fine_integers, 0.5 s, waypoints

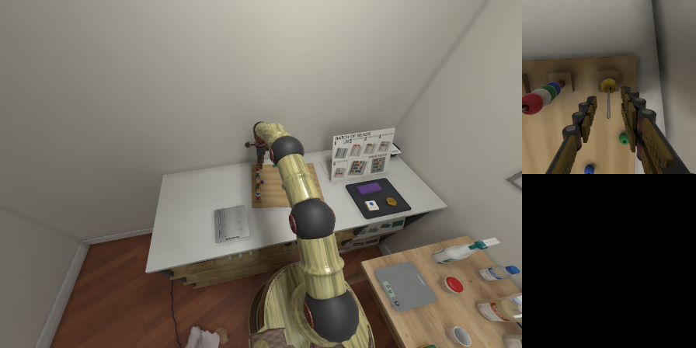R 826 29 891, 1 0 -100, 99 -15 1, 36. Base. Head -11 51. Camera 58 179 1746, 62 -12 -78, -19 -98 0
82597,2930,89090,23824,20393,34,3635,0,0,0,-1908,8817

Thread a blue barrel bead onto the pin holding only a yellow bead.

75444,-12796,88568,23835,20399,34,3637,21,-3,2,-1905,8817
